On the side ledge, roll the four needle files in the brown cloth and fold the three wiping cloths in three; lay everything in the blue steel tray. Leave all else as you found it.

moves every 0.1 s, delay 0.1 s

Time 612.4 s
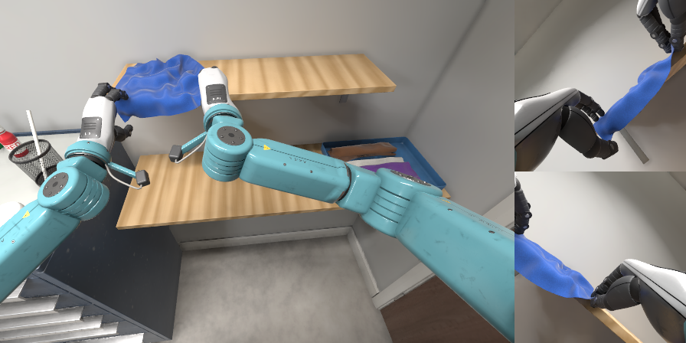C547 R474566367486557581491418556000t514542625i520552626m505549627e554577303 L425573360491546588505589454052t515486625i521420626m504420625e389590248

hold
hold
hold
Li501502500
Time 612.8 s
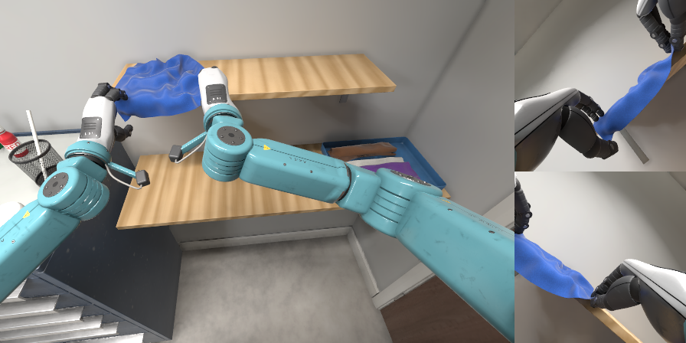C547 R474566367486557581491418556000t514542625i520552626m505549627e554577303 L425573360490546588505589454052t515486625i520420625m504420625e389590248

L500502501500500500500t500506500i501496500m501496500
L501501501502500501500i501494500m501494500
L501501502503500501500t500506500i500493500m501493500
L501499503505500500500m500496500
L500499506505500500500i500498500
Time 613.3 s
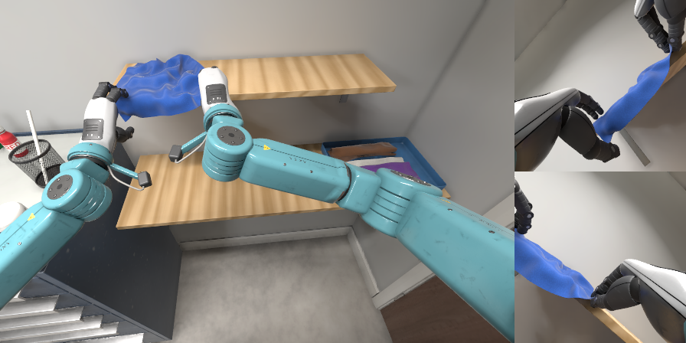C547 R474566367486557581491418556000t514542625i520552626m505549627e554577303 L425573360490543590504590457063t515492625i521414625m505414625e390591248

L499500510505500500500
L499500513504500501500e507501507
L499500514i500501500e505499509
L499498513
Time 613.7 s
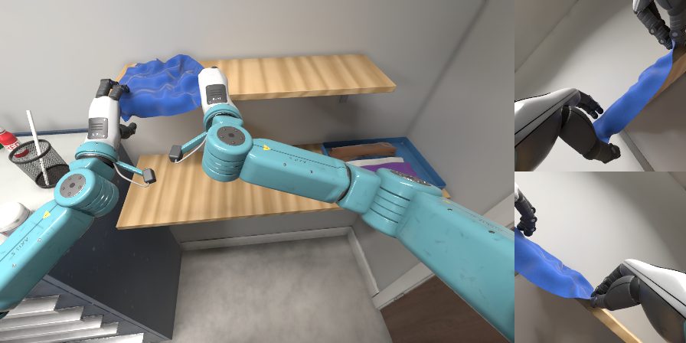C547 R474566367486557581491418556000t514542625i520552626m505549626e554577303 L425573364490538592504593462065t515493625i521413625m504413625e393593249

L499498511
L499497508
L499495503
L500493500
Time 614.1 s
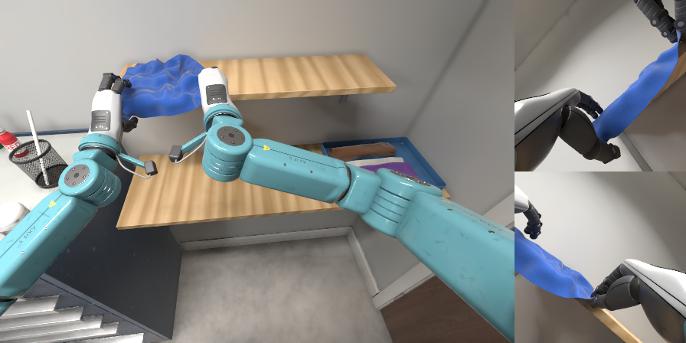C547 R474566367486557581491418556000t514542625i520552626m505549627e554577303 L425572368490538592504593463065t515493625i521414625m504413625e395593253

L500494498
L500495496
L501496494
L501497493
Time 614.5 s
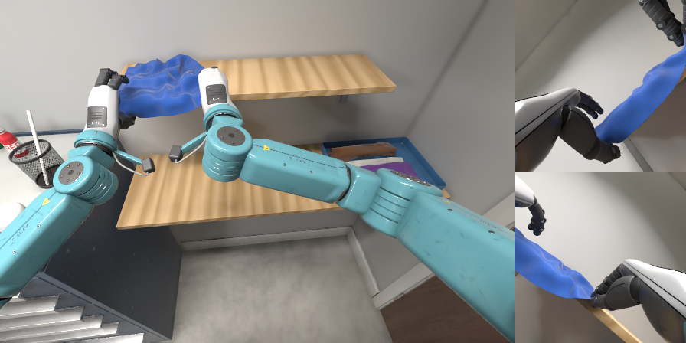C547 R474566367486557581491418556000t514542625i520552626m505549626e554577303 L425569367490537592504593463065t515493625i521414625m504413625e393592253

L501497493
L500496493
L500495494
L500494494
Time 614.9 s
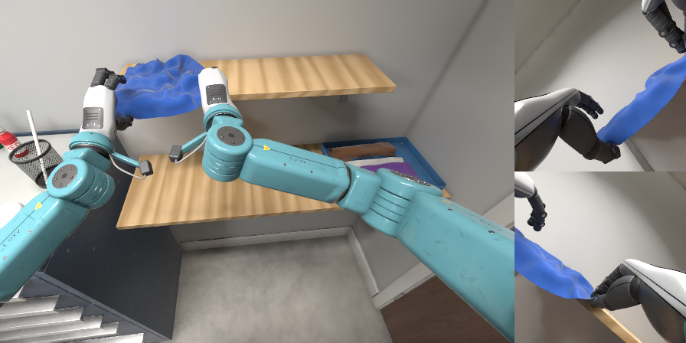C547 R474566367486557581491418556000t514542625i520552626m505549626e554577303 L425567364490538592504593463065t515493625i521414625m504413625e392591252

L501493494
L501493495
L501493496
L500492496
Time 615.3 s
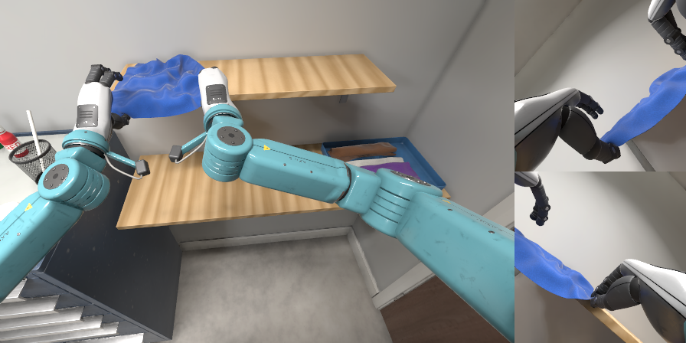C547 R474566367486557581491418556000t514542625i520552626m505549626e554577303 L425565361490538592504593463065t515493625i521414625m504413625e390590251

L500492496
L500493496e495494501
L500495498
L500497499
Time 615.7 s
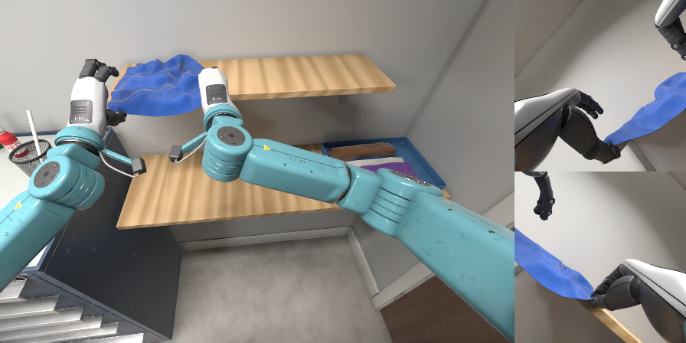C547 R474566367486557581491418556000t514542625i520552626m505549626e554577303 L425561360490538592504593463065t515493625i521414625m504413625e389589251

hold
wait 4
L501500501
hold
hold
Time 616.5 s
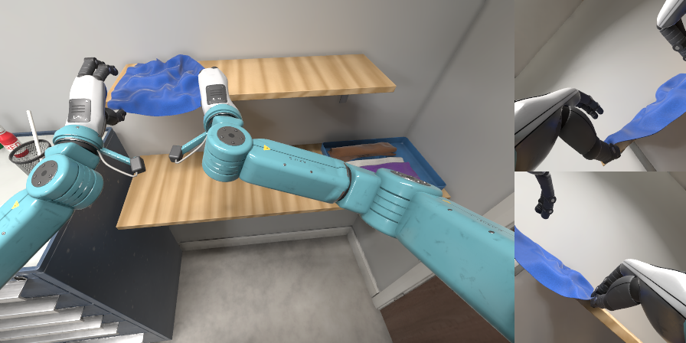C547 R474566367486557581491418556000t514542625i520552626m505549626e554577303 L425561360490538592504593463065t515493625i521414625m504413625e388588251

hold
L500501500t500496500i500505500m500505500
L500502500
L500503499t500496500i500505500m500505500
L500503499t500496500i500505500m500505500
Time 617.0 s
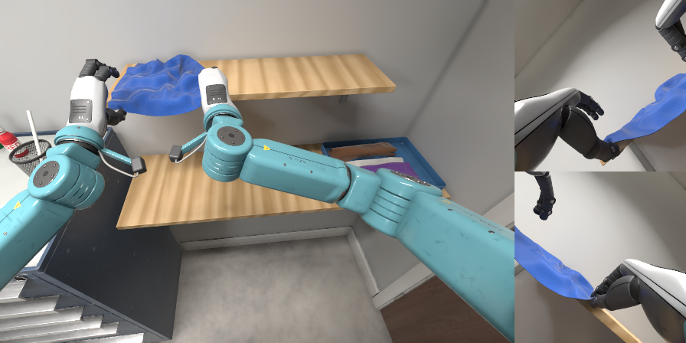C547 R474566367486557581491418556000t514542625i520552626m505549626e554577303 L426561360490538592504593463058t515490625i521418625m504417625e388588251

L500503499t500496500i500505500m500505500
L500503499t500496500i500505500m500505500
L500503499t500496500i500505500m500505500
L500502499t500496500i500505500m500505500
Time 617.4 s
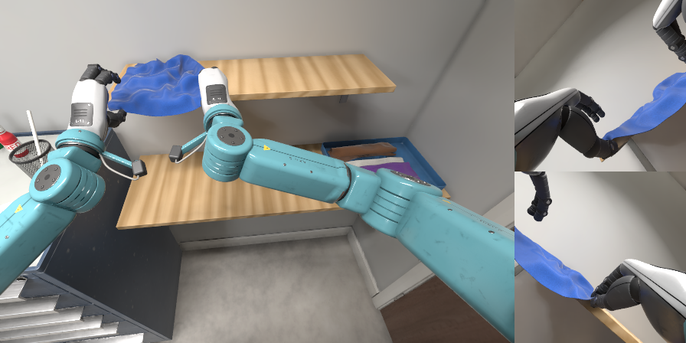C547 R474566367486557581491418556000t514542625i520552626m505549626e554577303 L426563359490538592504593463048t515486625i521423625m505423625e389589250

L500502500t500496500i500505500m500505500
L500503500t500496500i500505500m500505500
L500503499t500495500i500505500m500505500
L500503499t500495500i500505500m500505500
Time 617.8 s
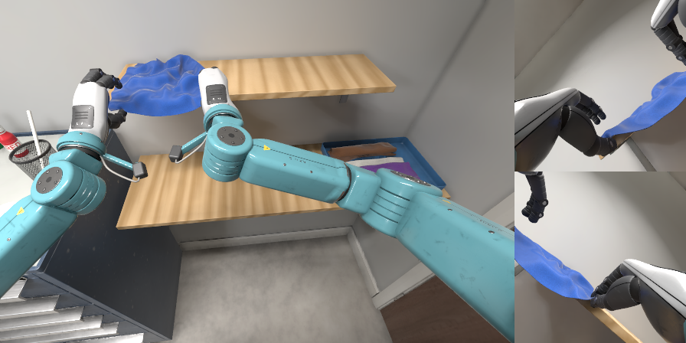C547 R474566367486557581491418556000t514542625i520552626m505549626e554577303 L426564359490538592504593463037t515482625i521430626m505429625e389589249

L500503499t500495500i500505500m500505500
L500503500t500495500i500506500m500505500
L500503499t500495500i500506500m500505500
L500503499t499495500i500506500m500505500
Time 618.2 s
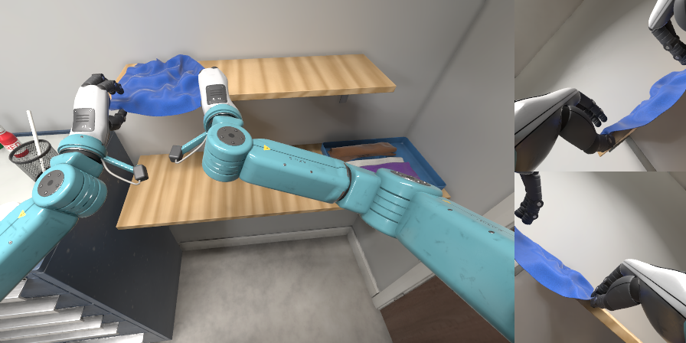C547 R474566367486557581491418556000t514542625i520552626m505549626e554577303 L426565358490538592504593463026t516476625i521436626m505435625e389590249

L500502499t499494500i500506500m499505500
L500502500t500494500i500506500m499505500
L500503499t500494500i500506500m500505500
L500504499t500494500i500506500m500505500
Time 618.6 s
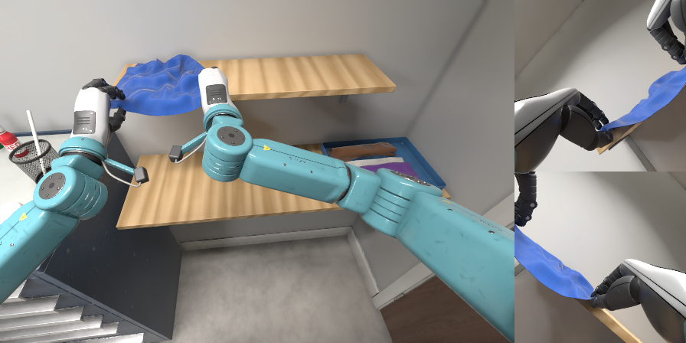C547 R474566367486557581491418556000t514542625i520552626m505549626e554577303 L426566358490537592504593463013t515469625i521443626m504441626e389590248

L500503499t500494500i500506500m500506500
L500503500t500494500i500507499m500506500
L501503500t500494500i500506499m500506500
L501502499t500494500m500506500
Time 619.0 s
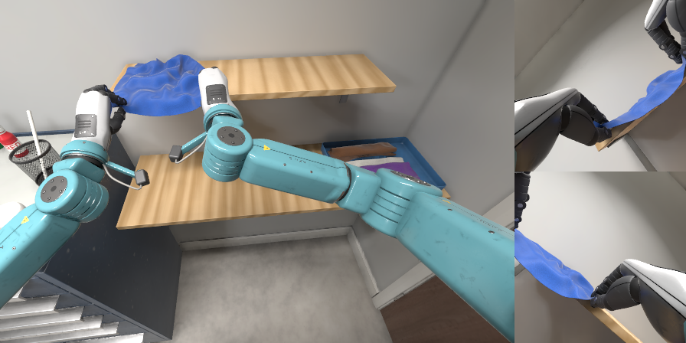C547 R474566367486557581491418556000t514542625i520552626m505549626e554577303 L426567357490538592504593463000t515463625i521449626m504448626e389591247

L500501499t500492500m500505500
Lt500492498i499505499m500502499
Lt501483494i498510496m501505497
Lt502476490i498515493m501508495
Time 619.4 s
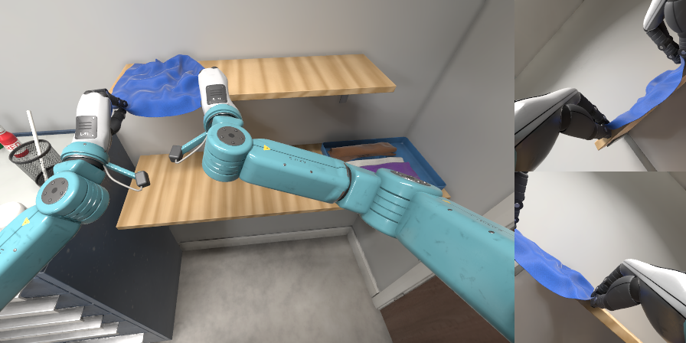C547 R474566367486557581491418556000t514542625i520552626m505549626e554577303 L426567357490538592504593463000t515462626i522449626m504451626e390591247

Lt503475490i498517493
hold
hold
hold
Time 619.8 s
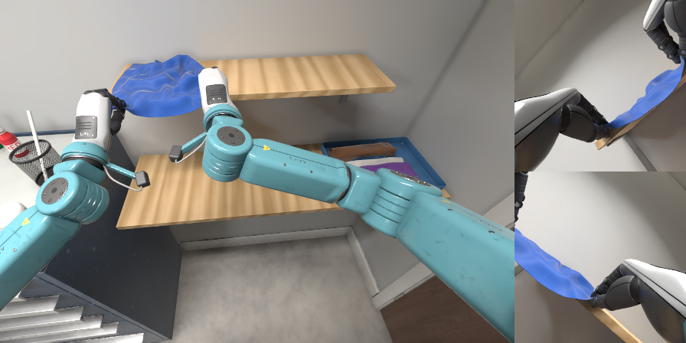C547 R474566367486557581491418556000t514542625i520552626m505549626e554577303 L426567357490538592504593463000t513461625i519450626m504452626e389591247

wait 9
R500502500
R500501500 L500499501499500500500
R500499500 L500498501
R500497499499501500500 L500496500498500499500
R500495498 L500495500496500499500
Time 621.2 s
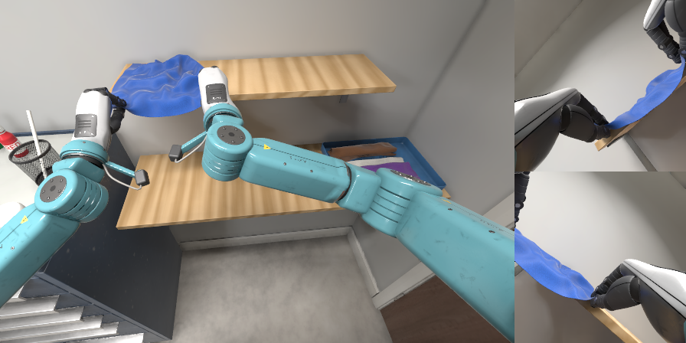C547 R474565367487557581491418556000t514542625i520552626m505549626e554576303 L426567357490539592504592462000t514461625i520450625m504452625e389591247

R501491497498501500500 L501490499494500499500
R502488495497502499500 L502486498492500499500
R504485493497502499500 L502483496491500499500
R505484492497502499500e499491505 L503482495491500499500e489479514
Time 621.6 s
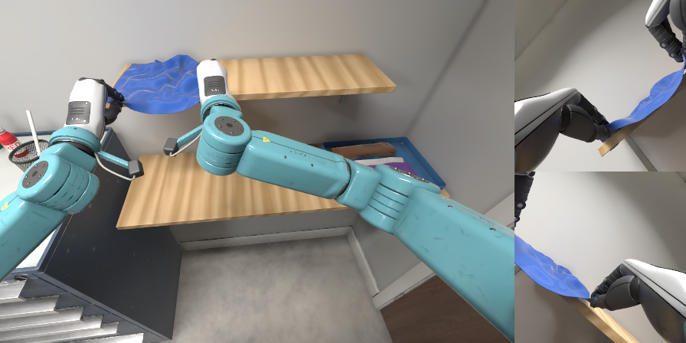C547 R475562365489560579492420559000t514542625i520551626m505549626e552575303 L426562356490547588505588453000t514461625i520450625m504452625e387587250

R506484491496502500500 L505482494491500499500
R507485490496501500500 L505483494491500499500
R508484488496501499500 L506483492491500499500
R511483487496501499500 L507482491492500499500
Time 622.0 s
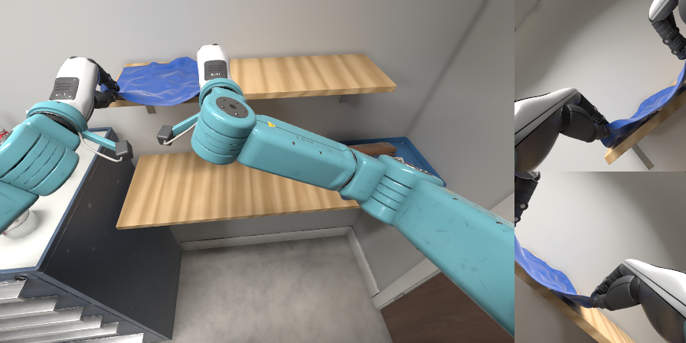C547 R478555361491564576493423563000t514542625i520551626m505549626e552572305 L428555354491558581507581442000t514461625i520450625m504452625e383579256

R512483485496501500500 L509482490492501499500
R513484485496501500500 L510483489492500499500
R510487487497501499500 L509485490493500500500
R507491491498500499500 L505489493495500500500
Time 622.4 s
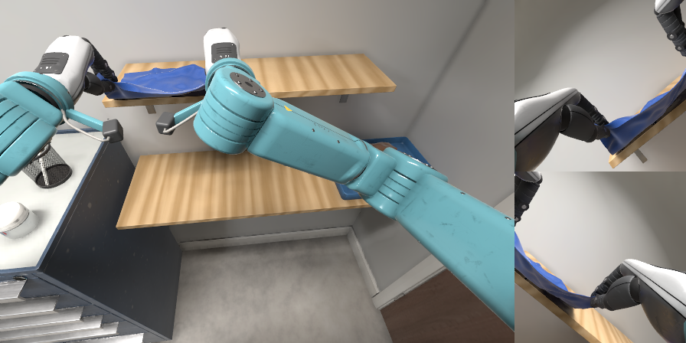C547 R483548355492568573493427568000t514542625i520551626m505549626e553570306 L432548349492567574508574433000t513461625i520450625m504452625e384573263

R503495495498500500500 L503495496
hold
R500500500
hold
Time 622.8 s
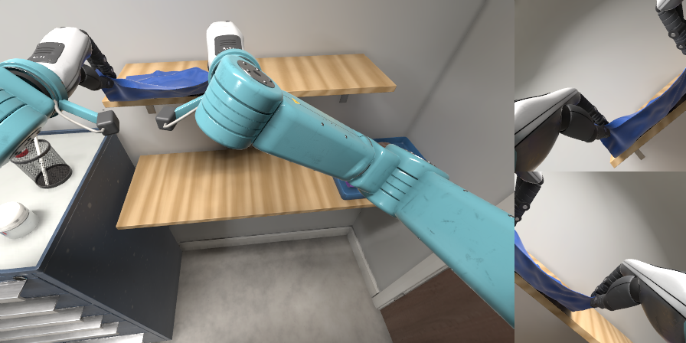C547 R484546353492570571493428569000t514542625i520551626m505549626e553568307 L433547347492570571507572431000t513461625i520450625m504452625e385571266

hold
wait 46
R503495500501500500500e504495502 L503494500501500500500
R507489500503500500500 L506489499502500500500
R512483499504500500500 L509483498504500501500
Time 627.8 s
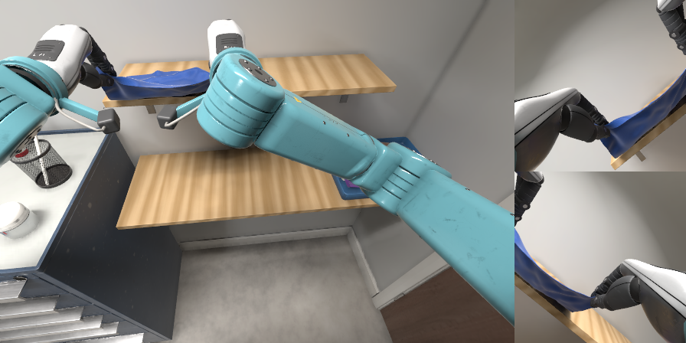C547 R485546353492569572493428569000t514542625i520551626m505549626e553568307 L434546347492569572507572431000t513461625i520450625m504452625e385571266

R514480497504500500500 L512481498504500501500
R515479496504500501500 L514479497505500500500
R516480496505500501500 L514480496505500500500
R517480495505500500500 L514479494504500501500e510490515
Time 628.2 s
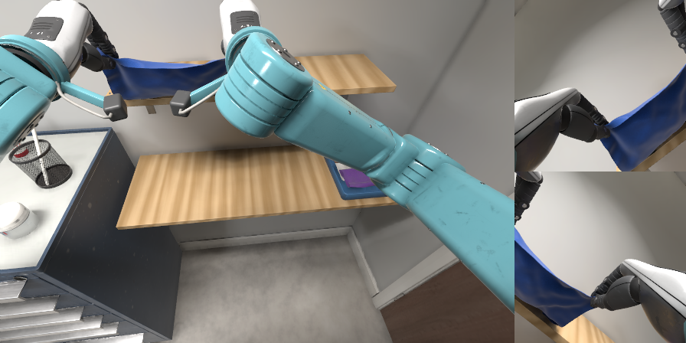C547 R491537352491564576493423564000t514542625i520551626m505549626e557565308 L439537346492564577507577437000t513461625i520450625m504452625e389569271

R517479494504500500500 L515479493504500501500e510488516
R518478492504501501500 L516479491505500500500e512489515
R517480490504501501500 L517480490504500500500
R516485490503500500500 L516484490503500500500
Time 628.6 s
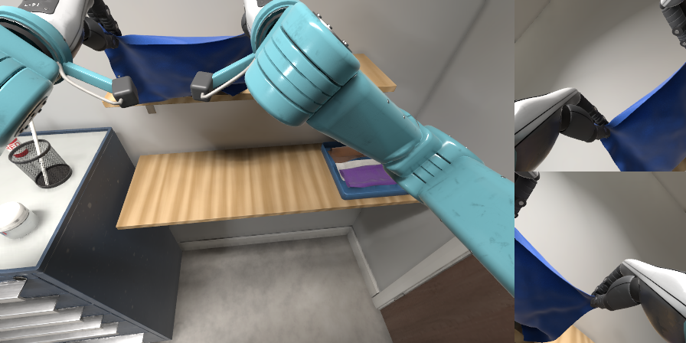C547 R498528349491559580494419559000t514542625i520551626m505548626e562562309 L446528343492559580506581442000t513461625i520450625m504452625e393565278

R515492492e510495500 L514492492
R512500496498500500500e510497500 L511501495497500500500
R510508498494500499500 L510508498494500500500
R509516498493500499500 L509516499493500499500
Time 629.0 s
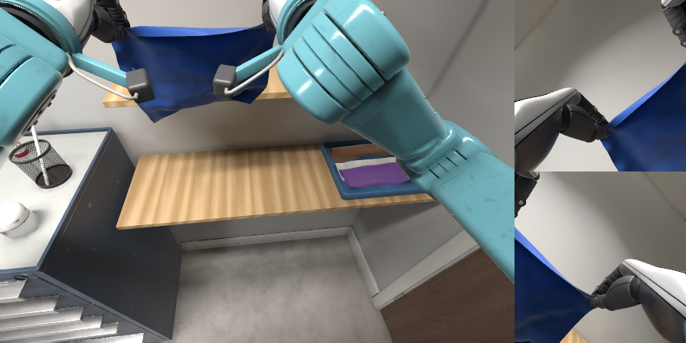C547 R503525346491558581494419558000t514541625i520551626m505548626e566560309 L451525340491559581506581442000t513461625i520450625m504452625e399562283

R509522499493500499500 L508521499493500499500
R508526499492501499500 L507526499492500499500
R508529499492501499500 L507529499492500499500
R507531499492500499500 L506532499492500499500
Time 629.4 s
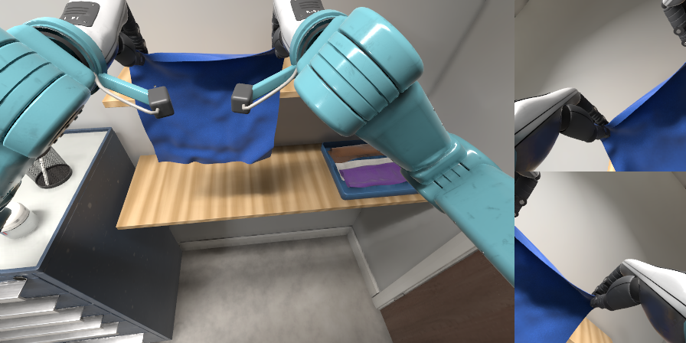C547 R507535345492568573493426567000t514542625i520551626m505548626e569565307 L455535340492568573507573432000t513461625i520450625m504452625e402565284

R506532500493500500500 L506532499493500500500e501513494
R505532499493500500500 L505532499493500500500e500512494
R505531499492500499500 L504531499493500499500e500512493
R504529499492500499500 L504529499492500499500
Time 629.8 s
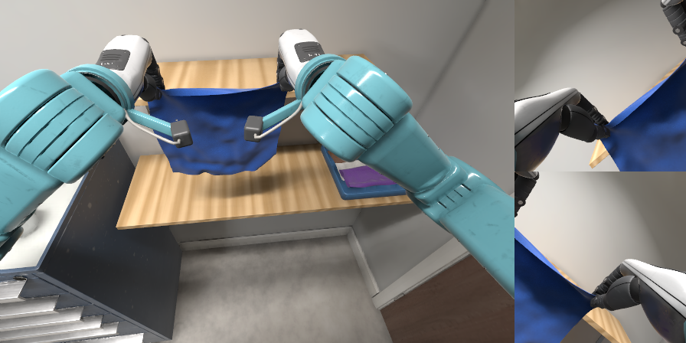C547 R510549345492575566492434575000t514542625i520551626m505549626e573572303 L457549339493575565508566425000t513461625i520450625m504452626e403571282

R503527498492500499500e508509493 L503527498492500499500
R503526498492500499500 L503526498492500499500
R503525498492500499500 L502525498492500499500
R503526498492500499500 L503525498492500499500
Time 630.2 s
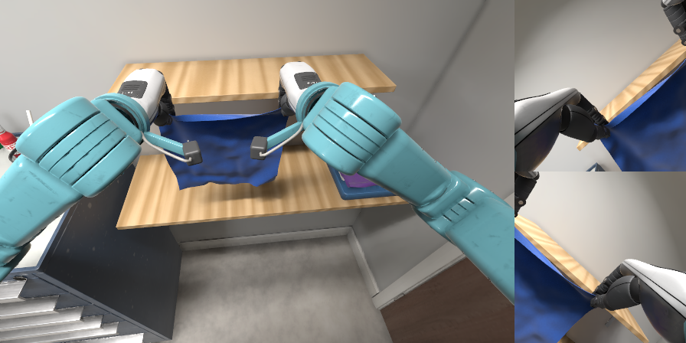C547 R511561344494582557491443582000t514542625i520551626m505549626e576577300 L458561338494582557509557418000t513461625i520450625m504452626e404576279

R503526497493500499500 L502526497492500499500
R502525497493500499500 L502526497493500500500
R501525497492500499500 L502526497493500500500
R501526497492500499500t503524491 L501526497492500499500e499506494
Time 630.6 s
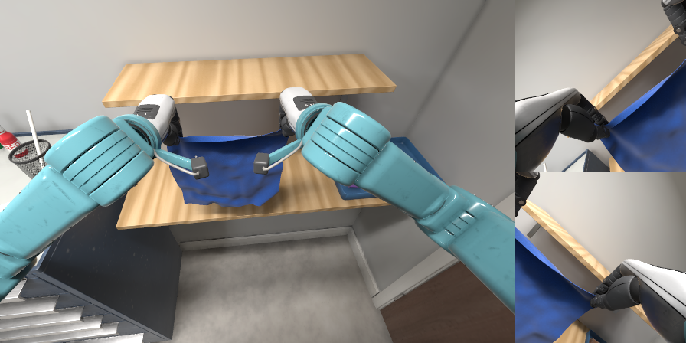C547 R512571342495587549491451587000t514542625i520551626m505549626e578581296 L459571337495587548509549413000t513460625i520450625m504452626e404580276

R502525498493500499500 L501524497492500499500
R501520498494500500500 L500519498494500499500
R500514498495500500500 L500514498496500499500
R500507499 L500507499498500500500
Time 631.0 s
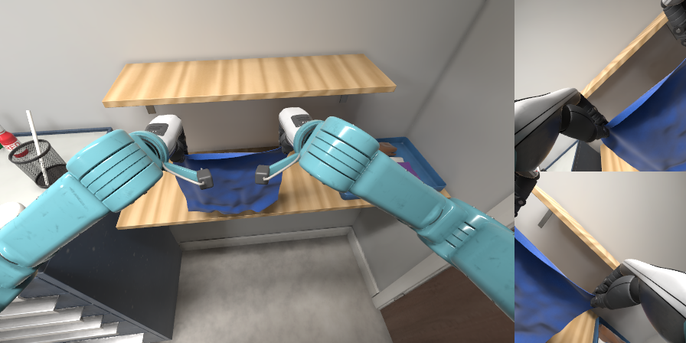C547 R513581341495592539490460591000t514542626i520551626m505549626e579585293 L460581335496592539510539409000t512460625i520451625m504451626e404583274

hold
hold
hold
hold
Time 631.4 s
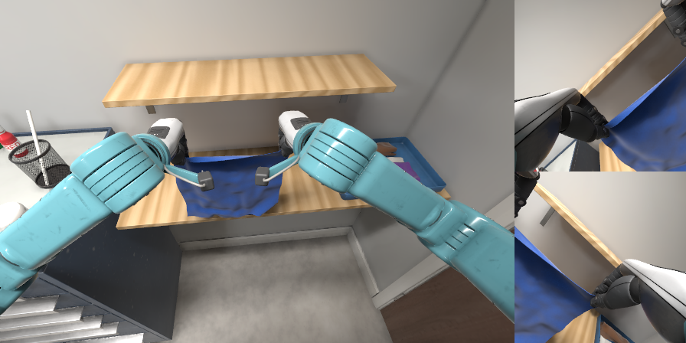C547 R513583341495593537490462592000t514542626i520551626m505549626e580586292 L460583335496593537510538408000t512460625i520450625m504451626e404584273

hold
hold
hold
hold
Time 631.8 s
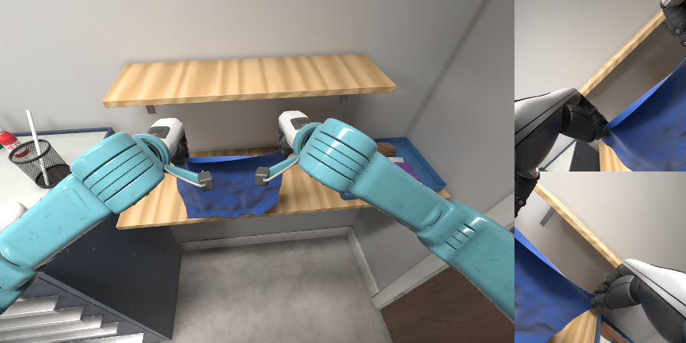C547 R513583341495593537490462592000t514542626i520551626m505549626e579586292 L460583335496593537510538408000t512460625i520451625m504451626e404584273

hold
hold
hold
hold
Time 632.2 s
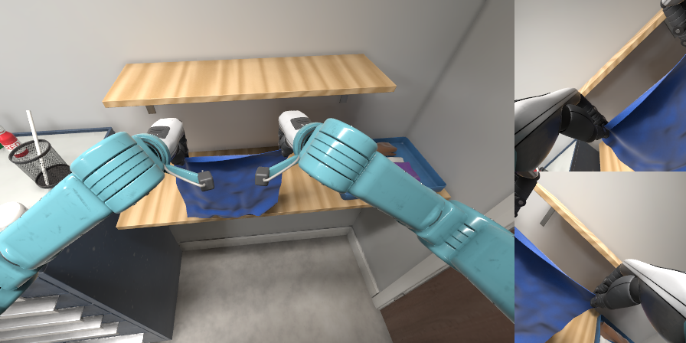C547 R513583341495593537490462592000t514542626i520551626m505549626e580586292 L460583335496593537510538408000t511460625i520452625m504450626e404584273

hold
hold
hold
hold
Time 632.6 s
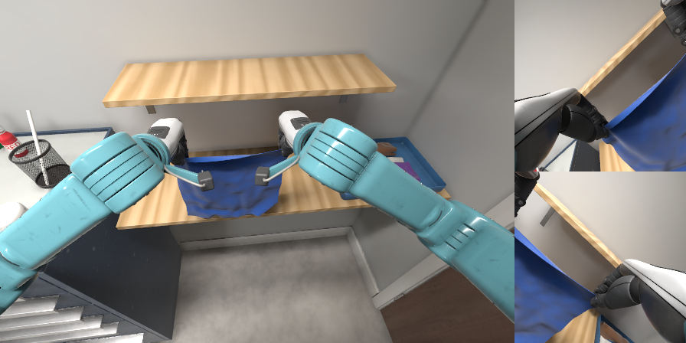C547 R513583341495593537490462592000t514542626i520551626m505549626e580586292 L460583335496593537510538408000t511460625i520452625m504450626e404584273

hold
hold
hold
hold
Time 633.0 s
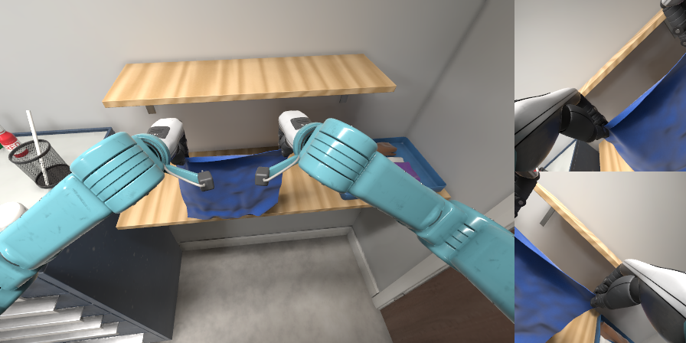C547 R513583341495593537490462592000t514542626i520551626m505549626e579586292 L460583335496593537510538408000t512460625i520451625m504450626e404584273

hold
hold
hold
hold
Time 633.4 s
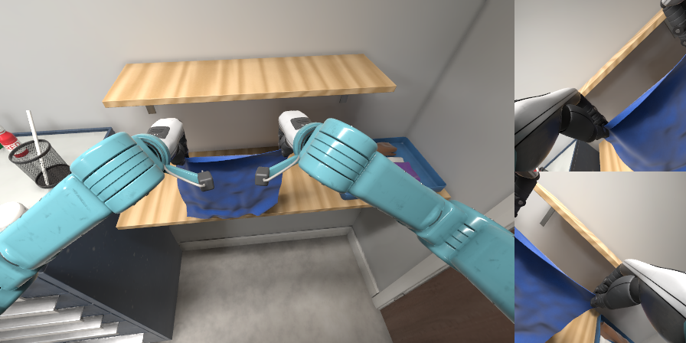C547 R513583341495593537490462592000t514542626i520551626m505549626e580586292 L460583335496593537510538408000t511460625i520451625m504450626e404584273

hold
hold
hold
hold
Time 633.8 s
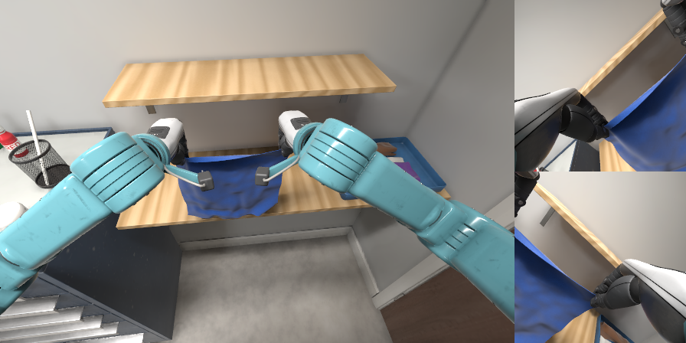C547 R513583341495593537490462592000t514542626i520551626m505549626e580586292 L460583335496593537510538408000t511460625i520451625m504450626e404584273

hold
hold
hold
hold
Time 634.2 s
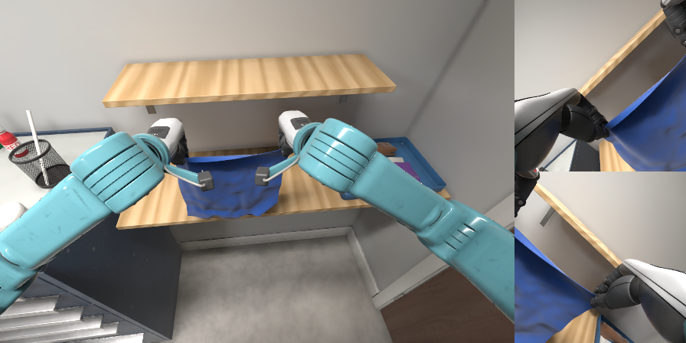C547 R513583341495593537490462592000t514542626i520551626m505549626e580586292 L460583335496593537510538408000t511460625i520451625m504450626e404584273

hold
R501504497498500499500e502498501 L500505497498500500500
R501510494496500499500 L500510494496500499500
R501516492493500499500 L500516492493500499500
R501521491491500499500 L500520491492500499500
R501523494492501499500 L500523494492500499500
